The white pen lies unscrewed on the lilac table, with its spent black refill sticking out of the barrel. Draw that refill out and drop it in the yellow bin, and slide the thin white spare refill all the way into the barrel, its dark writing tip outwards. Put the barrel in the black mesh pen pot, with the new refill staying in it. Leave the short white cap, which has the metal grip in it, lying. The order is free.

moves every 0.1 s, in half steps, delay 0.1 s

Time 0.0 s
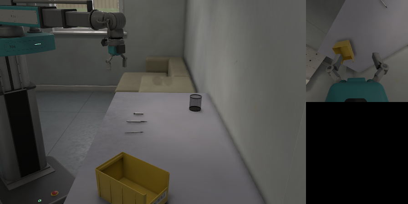C521 R462568528500600500572500569070e441519541

hold
R504500508500506498500
R512500522498514492500
R523498540498526486500
R531498557498538482500
R535496567498546478500
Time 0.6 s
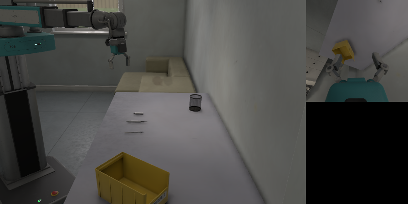C521 R465567534507600499581495558070e441519546

R537494577502550474500
R536490583507554472500
R534488585511556470500
R532486585515554470500
R528484585519552470500
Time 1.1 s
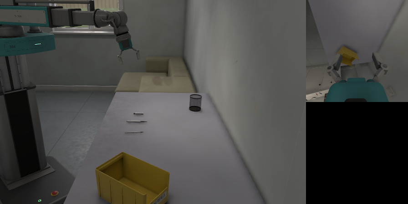C521 R475565555529595495595472513070e439519566

R524482584523550470500
R522480586527550468500
R518478586531550471500
R516476584535548471500
R512474584537546471500
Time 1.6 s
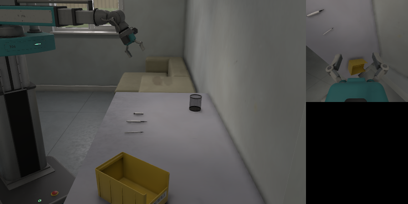C521 R481560579552585496578451461070e433519585

R508474584541544473500
R504472584542542475500
R502470582544540475500
R496468582548538475500
R495466578552536477500
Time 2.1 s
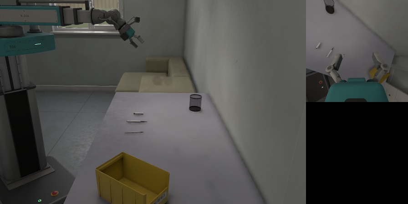C521 R483553601571571502542460418070e425519603

R491468572550532479500
R491470566546528481500
R491474556540522485500
R491480540532514489500
R494488522520508494500
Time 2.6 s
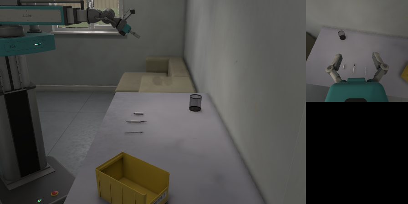C521 R481546619583555508513494401070e416519616

hold
hold
hold
R500500500500500500500
R500506500e500508500
R500514500e500516500
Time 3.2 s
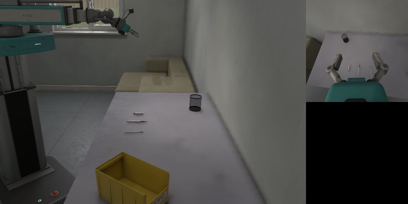C521 R480545621584553509511500401070e415519617

R500522500e500524500
R500530500e500530500
R500536500e500538500
R500542500e502540500
R500548500e502544500
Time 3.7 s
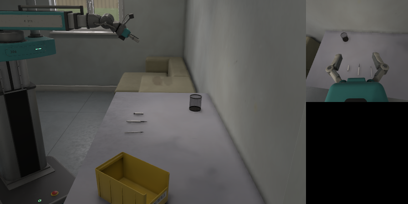C521 R480552621584553509511500401070e415525617

R500556500e504544500
R500556500e504544500
R500552500e502544500
R500552500e502544500
R500550500e500544500
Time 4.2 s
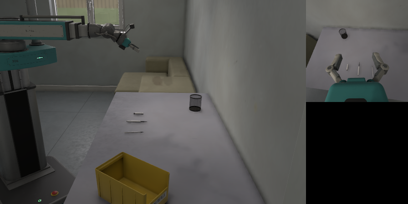C521 R480566621583555509511500401070e415538618

R500552500e500544500
R500552500e500544500
R500552500e500544500
R500550500e500544500
R500550500e500544500
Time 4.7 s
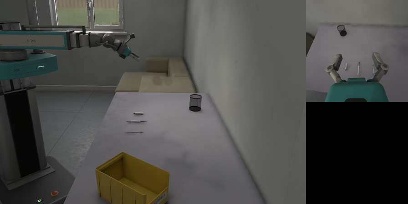C521 R480578621583555509511500401070e415550618

R500552500e500544500
R500552500e500544500
R500548500e500544500
R500548500e500544500
R498550500e500544500
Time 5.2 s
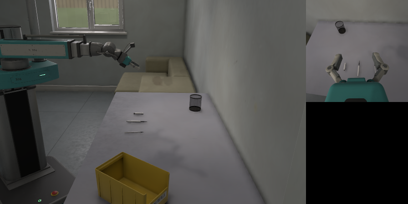C521 R480591621583554509511500401070e415563618

R500552500e500544500
R500552500e502544500
R500550500e500544500
R500550500e500544500
R500552500e500544500
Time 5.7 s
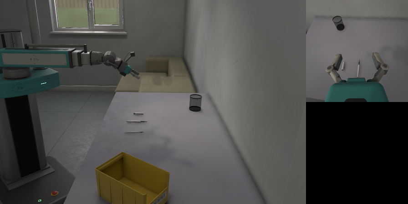C521 R480603621583555509511500401070e415575618

R500550500e500544500
R500550500e500544500
R500550500e500544500
R500552500e500544500
R498552500e500544500
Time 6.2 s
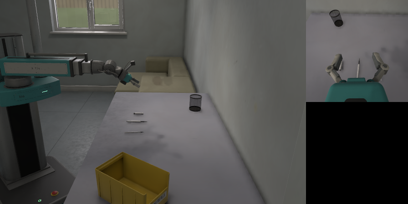C521 R480616621583555509511500401070e415588618

R500550500e500544500
R500550500e500544500
R500548500e500544500
R500544500e498544500
R500538500e496544500
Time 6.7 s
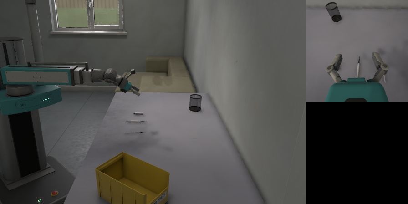C521 R480628621583554509511500401070e415600618

R500528500e498532500
R500518500e498520500
R500508500e500510500
Re500504500
hold
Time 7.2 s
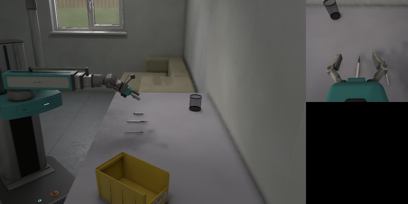C521 R480634621584553509511500401070e415608618

R500500500
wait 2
R500502500
R500510500e498512500
R500524500e498526500
R500538500e500536500
R500550500e502544500
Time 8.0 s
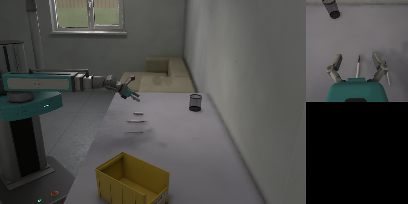C521 R480637621584553509511500401070e415610618

R500558500e504546500
R500556500e502544500
R500552500e500544500
R498550500e500544500
R500550500e500544500
